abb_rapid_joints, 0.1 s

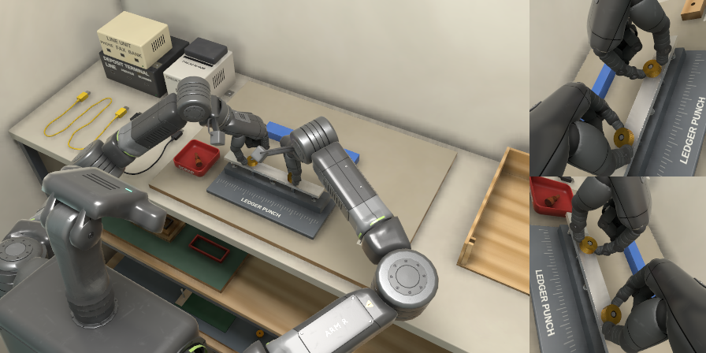R joints 107 31 -82 91 88 -67 16, 565 -41 974, -1 0 -100, 70 72 -1, 11, tips 15 27 124, 16 62 126, 7 45 63, -10 43 56, -22 42 51. L joints 84 25 -47 95 64 -92 17, 563 64 973, 0 0 -100, -78 63 0, 11, tips 15 -28 124, 15 -63 125, 6 -44 63, -10 -42 56, -22 -41 51. Torso joints 186. Base. Camera -140 -474 1876, 55 40 -74, 54 -84 -6
T_ROB_R: MoveAbsJ [107.3,31.0,-81.6,90.9,87.6,-67.0,16.3], vmax, fine, tool0;
T_ROB_R: g_MoveTo 11.3;
T_ROB_R: Set_thumb [14.9,27.4,124.3];
T_ROB_R: Set_index [15.7,62.2,125.6];
T_ROB_R: Set_middle [6.8,45.2,62.9];
T_ROB_R: Set_ring [-10.1,43.5,55.6];
T_ROB_R: Set_little [-21.9,42.0,50.6];
T_ROB_L: MoveAbsJ [83.9,24.5,-46.8,95.1,63.7,-91.7,17.1], vmax, fine, tool0;
T_ROB_L: g_MoveTo 10.8;
T_ROB_L: Set_thumb [14.8,-27.8,123.9];
T_ROB_L: Set_index [15.2,-62.6,125.4];
T_ROB_L: Set_middle [6.4,-44.5,63.0];
T_ROB_L: Set_ring [-10.4,-42.1,56.0];
T_ROB_L: Set_little [-21.9,-41.5,50.8];
Set_torso [185.8];
Set_base [0.0,0.0,0.0];

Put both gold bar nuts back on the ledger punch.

T_ROB_R: MoveAbsJ [107.2,31.1,-81.6,91.0,87.6,-66.9,16.2], vmax, fine, tool0;
T_ROB_R: g_MoveTo 15.8;
T_ROB_R: Set_thumb [14.8,24.0,124.3];
T_ROB_R: Set_index [15.6,65.6,125.8];
T_ROB_R: Set_middle [6.8,45.4,63.0];
T_ROB_R: Set_ring [-10.4,42.9,55.7];
T_ROB_R: Set_little [-21.5,42.0,50.5];
T_ROB_L: MoveAbsJ [83.7,24.7,-46.8,95.2,63.7,-91.6,17.0], vmax, fine, tool0;
T_ROB_L: g_MoveTo 14.7;
T_ROB_L: Set_thumb [15.1,-24.3,124.0];
T_ROB_L: Set_index [15.4,-65.8,125.6];
T_ROB_L: Set_middle [6.3,-44.0,63.3];
T_ROB_L: Set_ring [-10.7,-42.3,55.7];
T_ROB_L: Set_little [-21.5,-41.4,50.7];
Set_base [-0.2,0.2,0.0];
